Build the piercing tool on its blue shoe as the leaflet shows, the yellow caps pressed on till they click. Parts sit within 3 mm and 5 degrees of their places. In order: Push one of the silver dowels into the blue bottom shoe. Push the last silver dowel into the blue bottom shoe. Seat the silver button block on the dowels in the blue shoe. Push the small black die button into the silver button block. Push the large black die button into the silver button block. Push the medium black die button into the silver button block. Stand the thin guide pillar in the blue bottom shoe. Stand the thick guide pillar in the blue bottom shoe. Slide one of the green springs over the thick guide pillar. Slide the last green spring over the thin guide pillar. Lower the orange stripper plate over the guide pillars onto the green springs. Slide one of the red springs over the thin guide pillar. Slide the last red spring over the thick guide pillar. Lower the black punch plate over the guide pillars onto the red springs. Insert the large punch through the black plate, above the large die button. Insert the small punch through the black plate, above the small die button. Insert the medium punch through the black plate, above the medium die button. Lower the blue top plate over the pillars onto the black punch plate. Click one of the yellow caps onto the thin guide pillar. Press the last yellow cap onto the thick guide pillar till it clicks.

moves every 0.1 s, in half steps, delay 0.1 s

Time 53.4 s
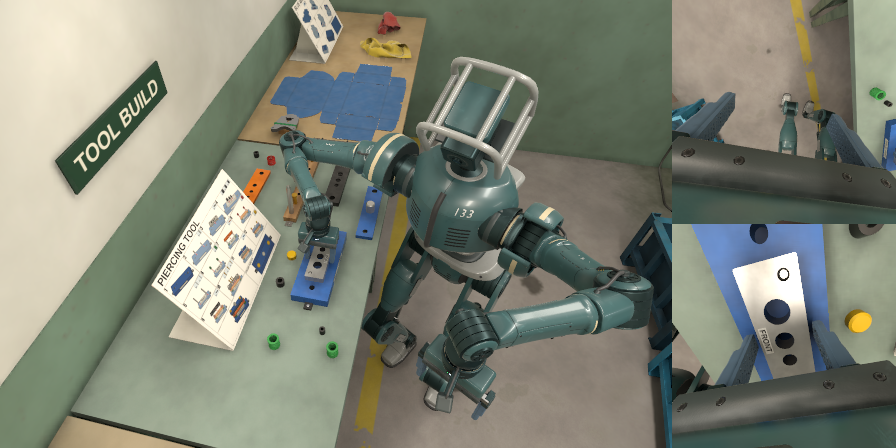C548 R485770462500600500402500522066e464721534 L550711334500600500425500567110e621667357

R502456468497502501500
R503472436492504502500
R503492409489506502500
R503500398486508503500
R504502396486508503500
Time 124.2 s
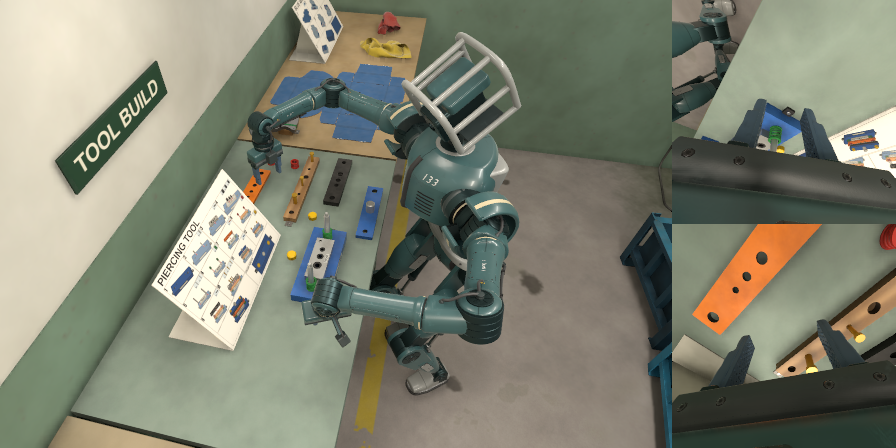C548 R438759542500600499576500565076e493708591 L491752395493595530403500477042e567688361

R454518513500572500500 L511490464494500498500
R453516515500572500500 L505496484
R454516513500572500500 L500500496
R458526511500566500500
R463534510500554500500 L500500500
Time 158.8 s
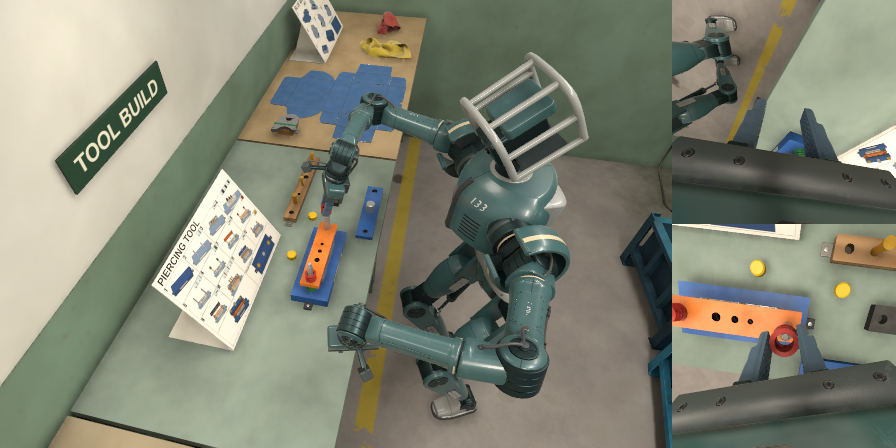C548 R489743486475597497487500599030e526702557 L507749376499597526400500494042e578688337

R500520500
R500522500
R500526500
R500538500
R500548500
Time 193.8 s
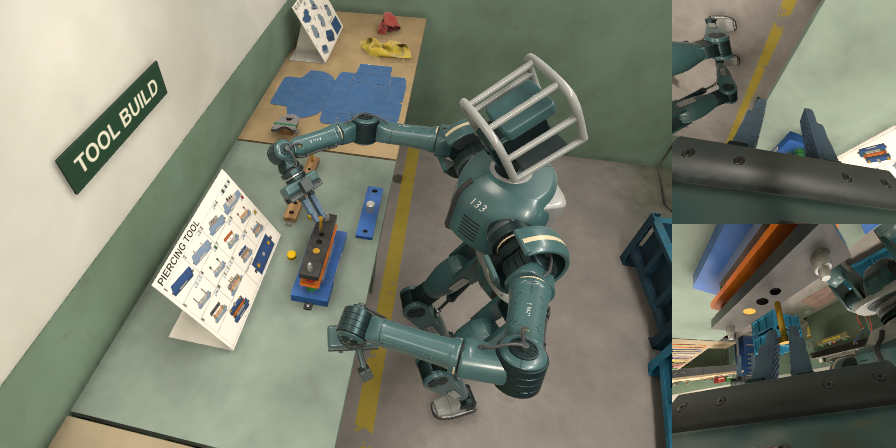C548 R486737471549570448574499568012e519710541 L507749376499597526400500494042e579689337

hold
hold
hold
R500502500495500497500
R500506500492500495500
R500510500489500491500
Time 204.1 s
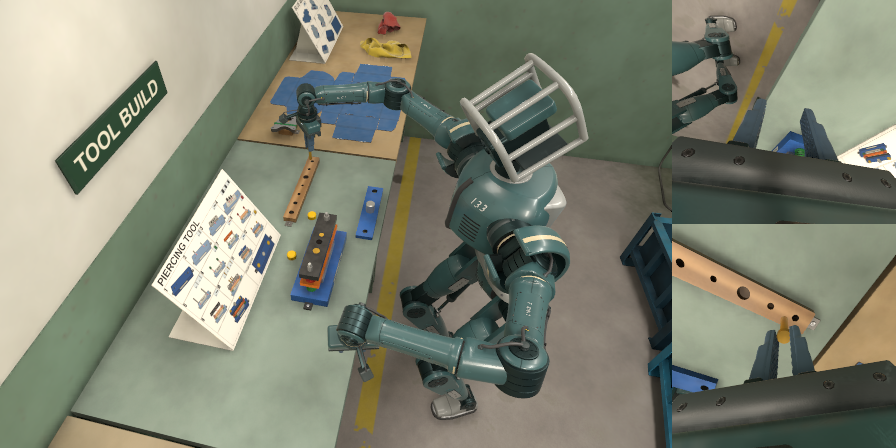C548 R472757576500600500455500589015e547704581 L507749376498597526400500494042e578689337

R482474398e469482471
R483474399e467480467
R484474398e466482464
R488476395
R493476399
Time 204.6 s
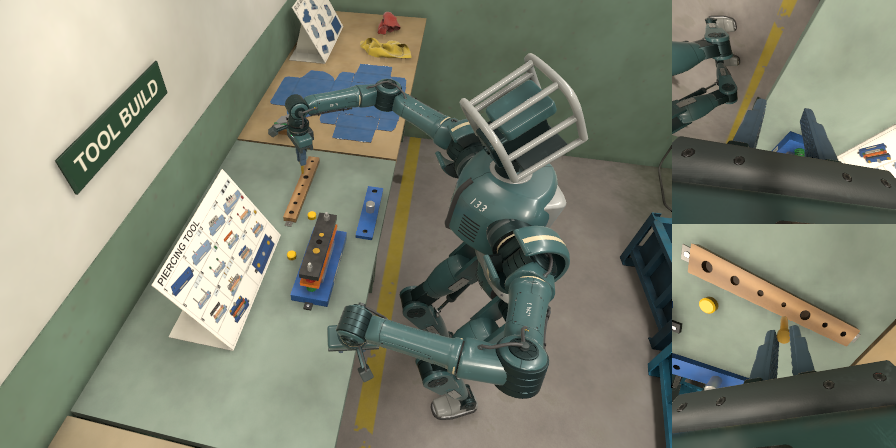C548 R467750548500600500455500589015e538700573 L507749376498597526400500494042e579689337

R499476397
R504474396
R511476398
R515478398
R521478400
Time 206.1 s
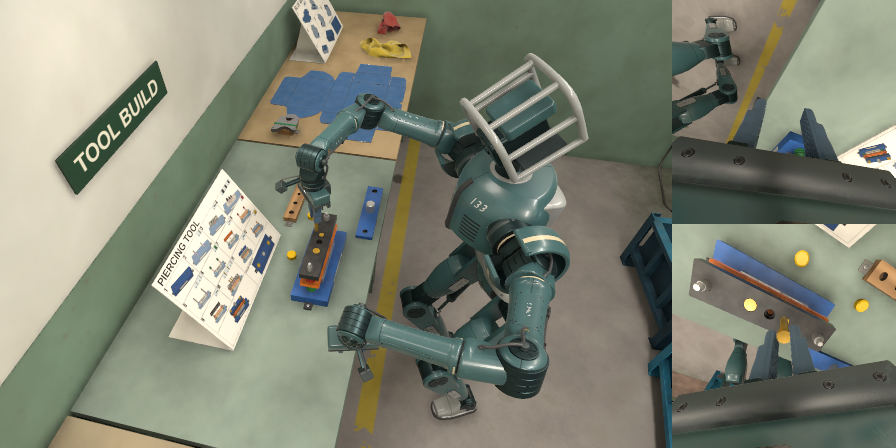C548 R483734467501600500454500589015e520688532 L507749376499597526400500494042e578689337

R504524483
R501516498
R501506503
hold
hold
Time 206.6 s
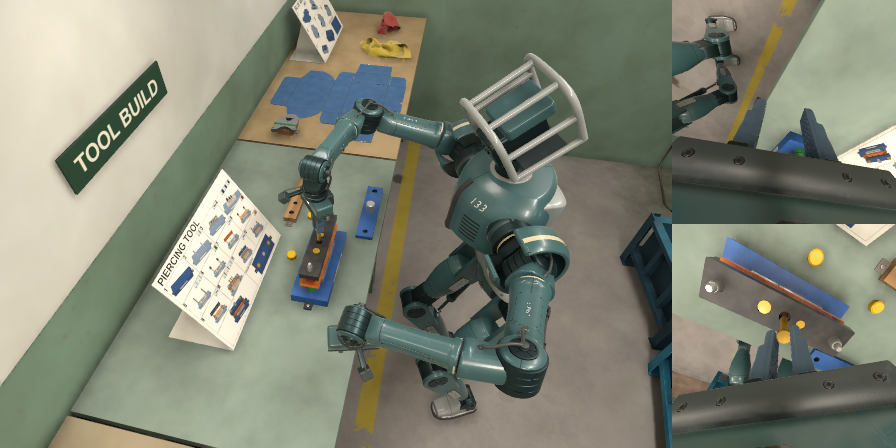C548 R484738463501600500454500589015e519689528 L507749376499597526400500494042e578689337

R500504500
R500508500502500501500
R499512502
R499514502
R499514502
R502514501
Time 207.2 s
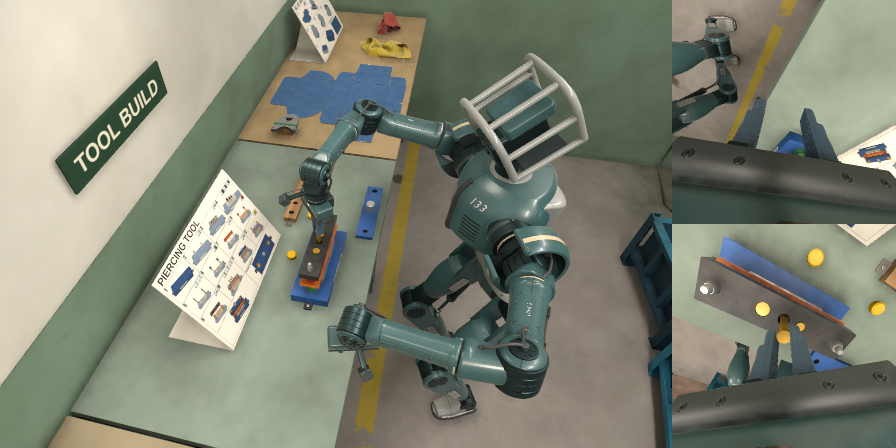C548 R484740463500600500454500589015e519690529 L507749376499597526400500494042e579689337

R502512501
R500510500
hold
R500502500
hold
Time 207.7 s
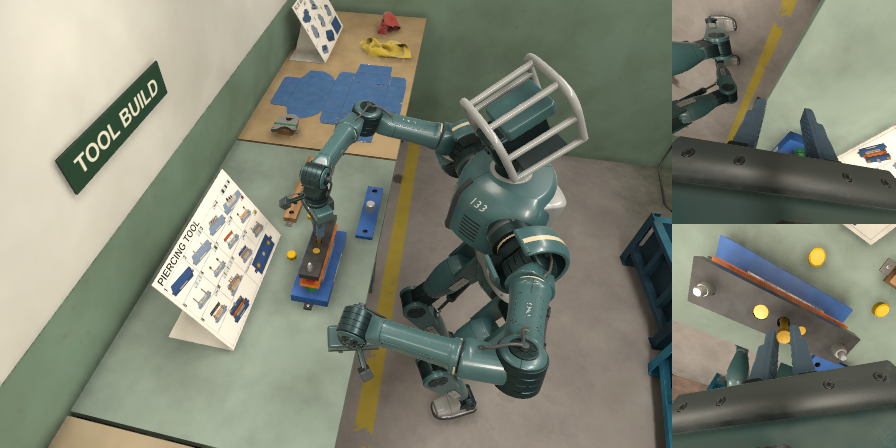C548 R484743464500600500454500589015e518692529 L507749376499597526400500494042e579689337

hold
R500508500
R500516500
R500526500
R500530500500502500500
R500526500
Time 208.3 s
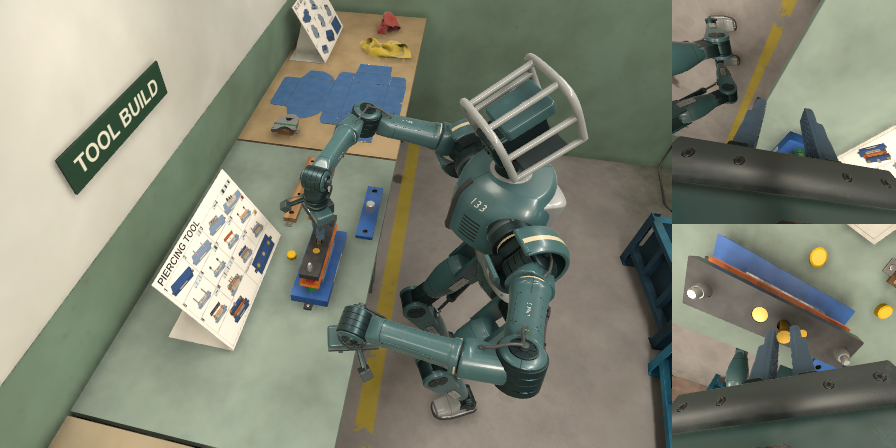C548 R484746464500600500454500589015e518693529 L507749376499597526400500494042e578689337

R500518500
R500514500
R500510500
R500506500
hold
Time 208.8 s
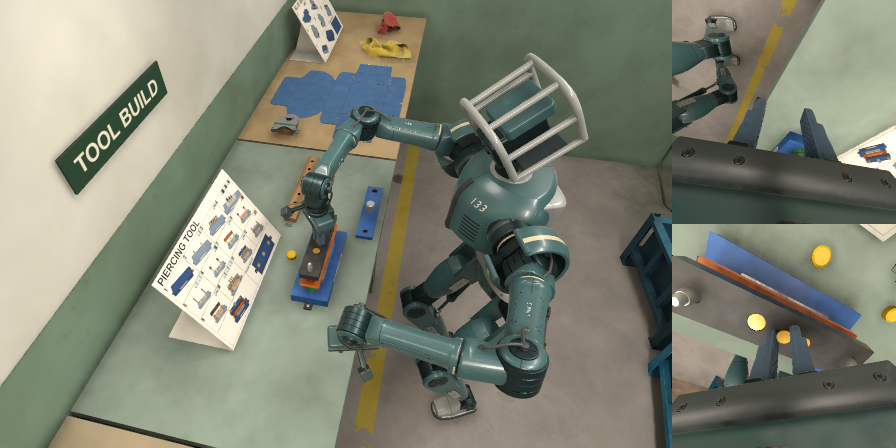C548 R484752464500600501455500589015e518696529 L507749376499597526400500494042e579689337

hold
R500500500500500500512
R500498500
R500488500
R500472500500500500540
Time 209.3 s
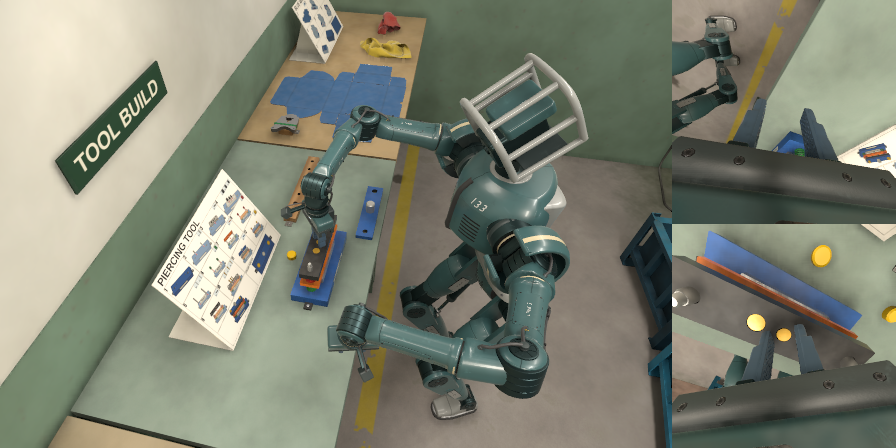C548 R484751464500600501455500589027e518696529 L507749376499597526400500494042e578689337

R502446501500500500540
R507430507500498500540
R523444534500486500500
R543474563500472500500
R554502579500466500500
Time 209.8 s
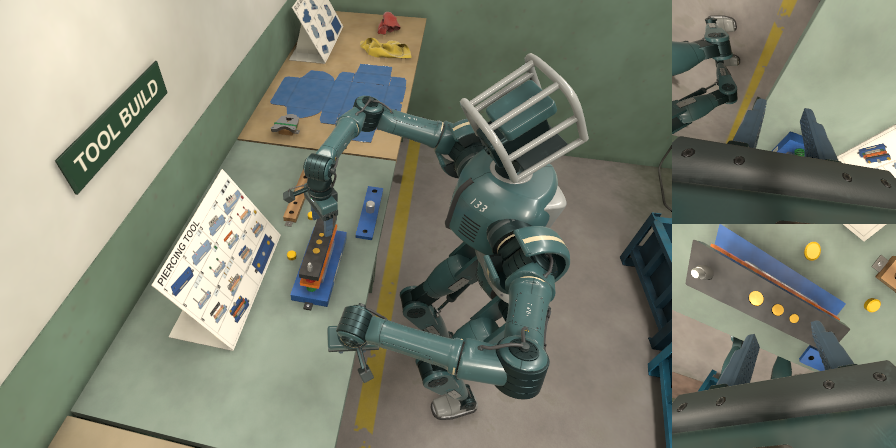C548 R488738468500600500448500586068e519690533 L507749376499596526400500494042e578689337

R558520584500464500500e530508595
R558530584501462498500
R558530584501462498500
R558530584501464498500
R558530584501464498500
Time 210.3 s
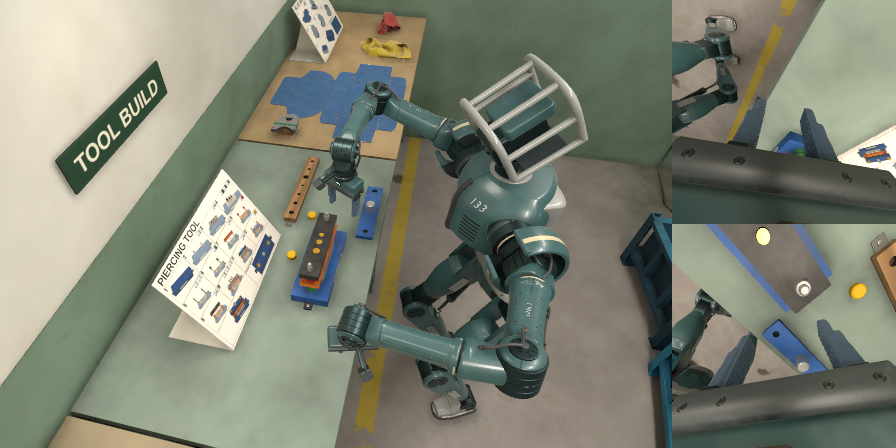C548 R504744491500600500422500563076e528693558 L507749376499596526400500494042e579689337

R560530585501462498500
R560530585502462501500
R556534583502464501500
R552542575501468498500
R540558556501476498500
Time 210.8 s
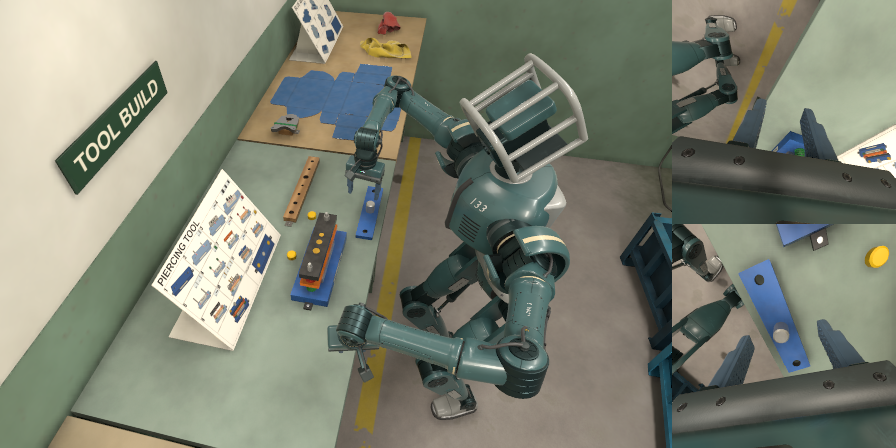C548 R521753514499600500405499533076e546701580 L507749376499596526400500494042e579689337

R525568535501484498500
R513558517
R501536506e503506502
R499518502e498498496
hold
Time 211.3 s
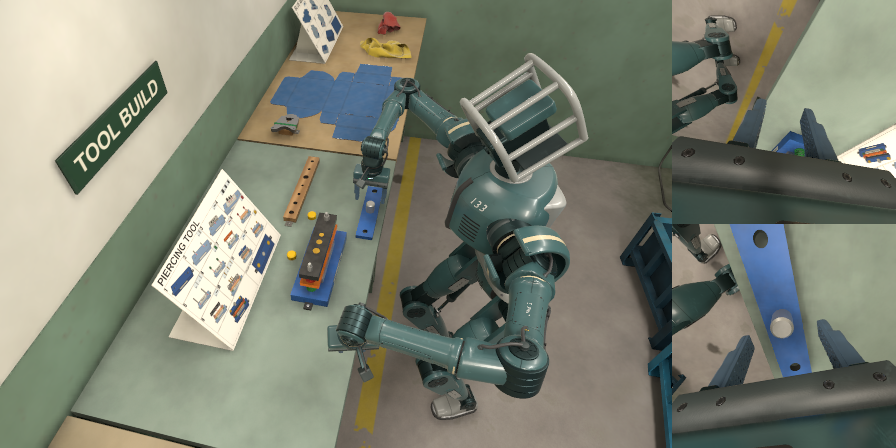C548 R526766520500600501403500523076e556707587 L507749376498597526400500494042e579689337

hold
hold
R501508498
R501522498500498500500
R501538498
R501550498497498501500
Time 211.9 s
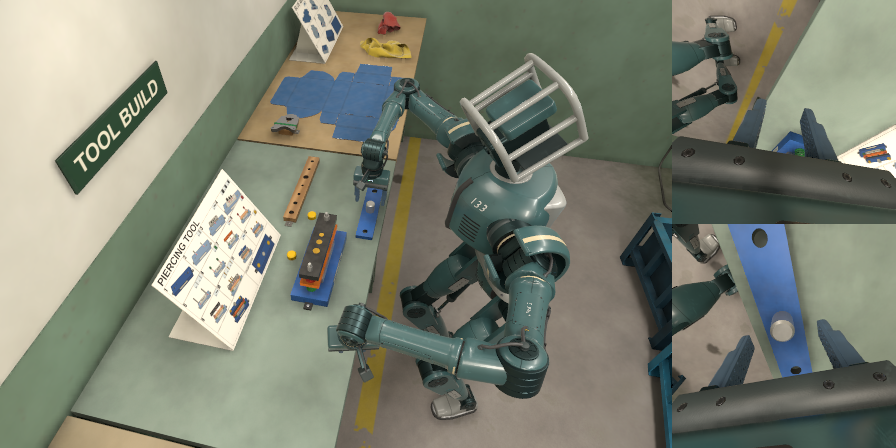C548 R526769520500600501403500522076e556707587 L507749376499597526400500494042e578689337

R501548498
R501536498
R501524498500500500500
R502514501
R500506500
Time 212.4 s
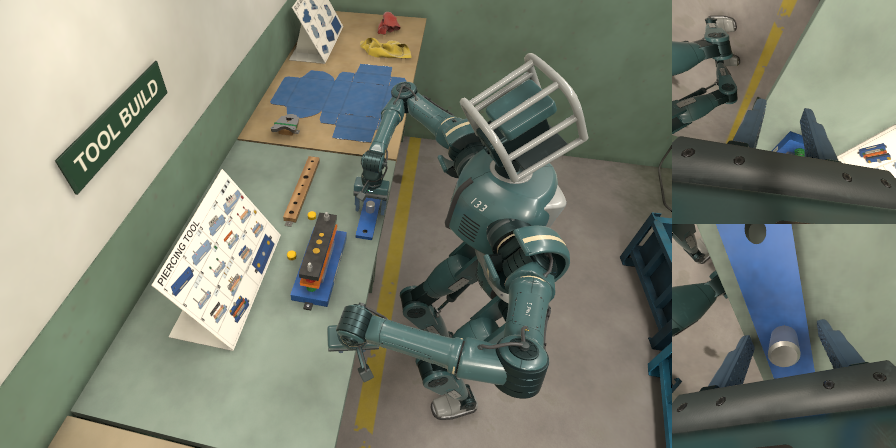C548 R526780520500600500402500522076e555711587 L507749376499597526400500494042e579689337

hold
R500500500
R500498500500500500460
R500498500500500500460
R500500500500500500460
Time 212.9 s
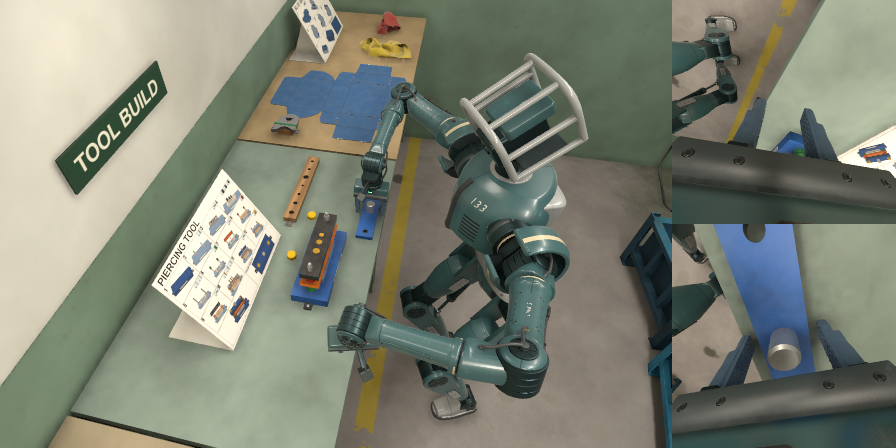C548 R526780520500600500402500522071e555711587 L507749376499597526400500494042e578689337

R500500500500500500460
R500500500500500500490
R500500500500500500490
R500500500500500500490
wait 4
R500492500
R500480500
R500454500
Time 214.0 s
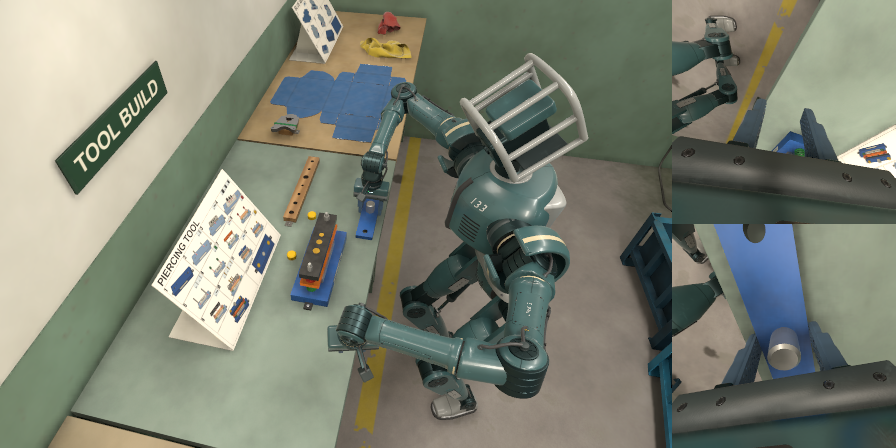C548 R526780520500600500402500522056e555711587 L507749376499597526400500494042e579689337

R498428496
R496402483
R495398466e473462483
R493418436e441460458
R490438411e420466440
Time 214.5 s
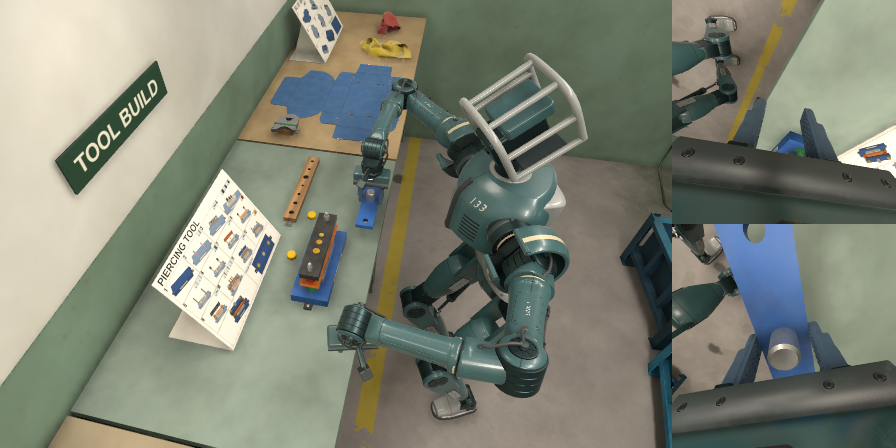C548 R526763517501600500402501522056e553705586 L507749376499597526400500494042e578689337

R485450400e414468422
R480452402e423466416
R468452404e434464413
R454450409497500501500e445470415
R438452418e455474417
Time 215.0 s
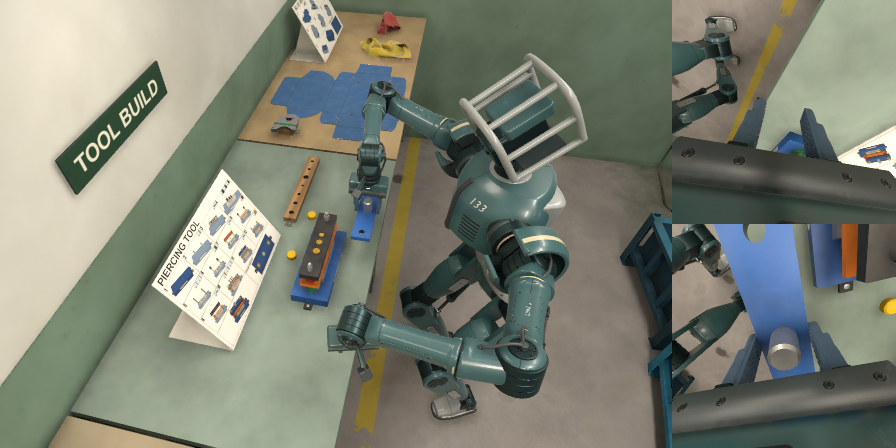C548 R520751492501600501402501522056e532697565 L507749376499597526400500494042e579689337

R427456428e464480423
R420458435e470484424
R414458441e474486425
R415460444e481484426
R419464449499502502500e484484424
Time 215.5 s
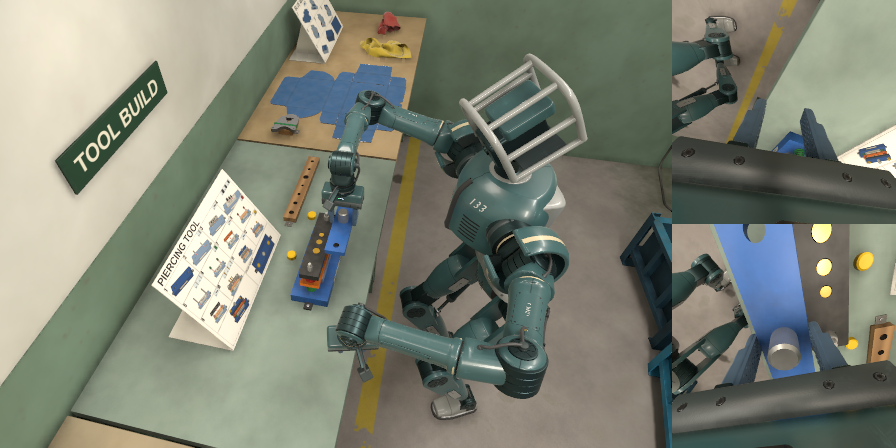C548 R500741472501600500402501522056e521692543 L506749376499597526400500494042e579689337

R432482457e489496436
R450500471e491506454
R474510486500500500500e497508479
R489508498e499504494
R499502502e501502503
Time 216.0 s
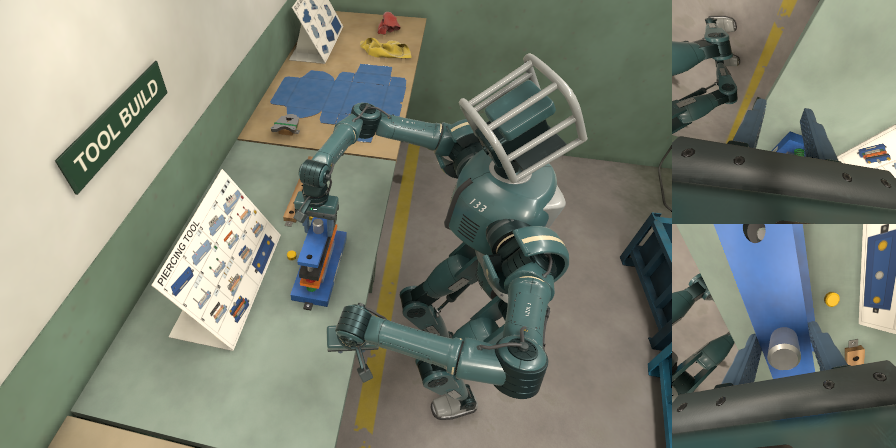C548 R484741462501600500403501522056e518693528 L506749376499597526400500494042e579689337

R501494503499500502500e501498503
Re502494504
hold
hold
R501494498
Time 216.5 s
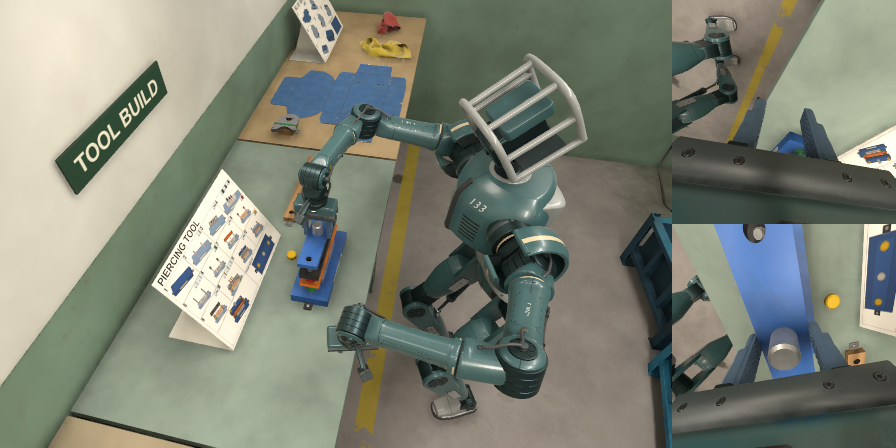C548 R484743462501600499403501522056e518693528 L506749376499597526400500494042e579689337

R501502498502500501500
R503506499
R502508501
R502506501
R502504501
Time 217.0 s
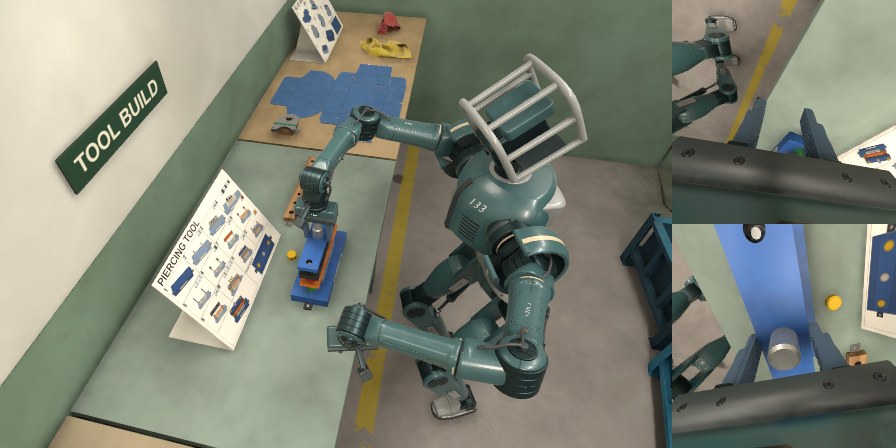C548 R484746462500600500403500522056e518695528 L506749376499597526400500494042e579689337

R501498498
hold
hold
hold
R502494501499500502500
R502500501
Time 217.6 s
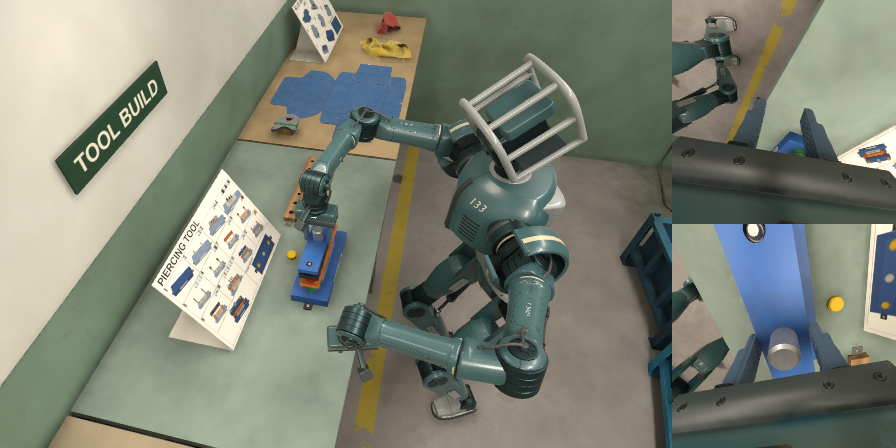C548 R484748462501600500402501522056e517696528 L506749376499597526400500494042e579689337

R502506501
R502506501
R502506501
R502506501
R502508501
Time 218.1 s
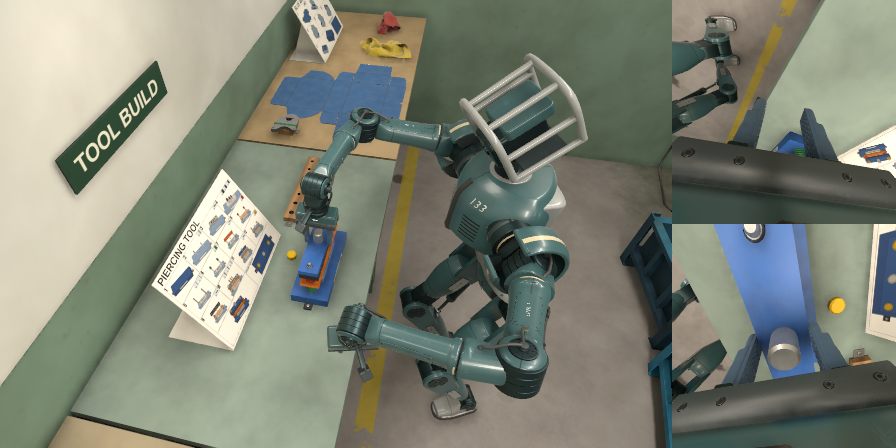C548 R484751462500600500402500522056e517697529 L507749376499597526400500494042e579689337

hold
hold
R502508501500500500510
R500500500
R500486500
R500470500500500500479
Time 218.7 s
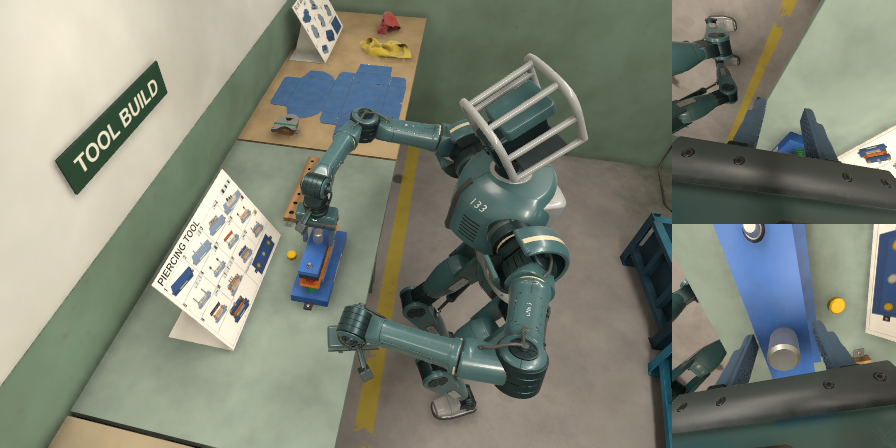C548 R484750462500600500402500522066e517697529 L507749376499597526400500494042e579689337

R496446502497500501500
R484428506494502501500
R452434519486508503500
R423456532478512505500
R409482539472514506500
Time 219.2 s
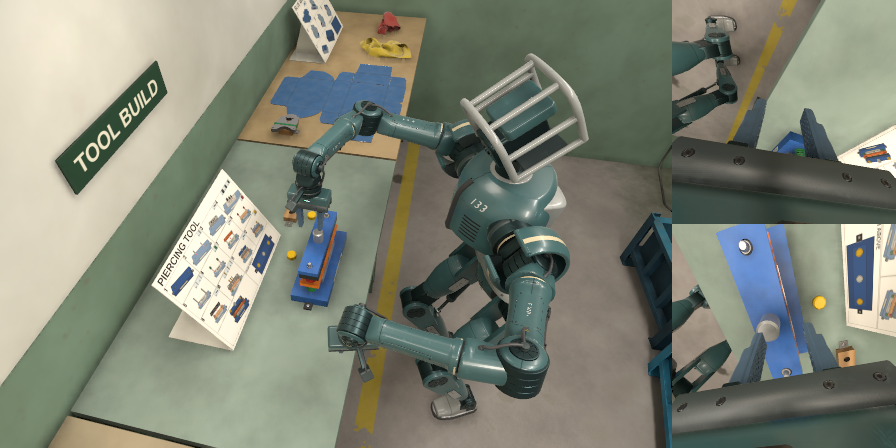C548 R477735465498600492403500526045e519692530 L507749376498597526400500494042e579689337

R410508538474514507500
R439550525482510505500
R469586511491506504500
R489606502496502502500
R497608501e498546511
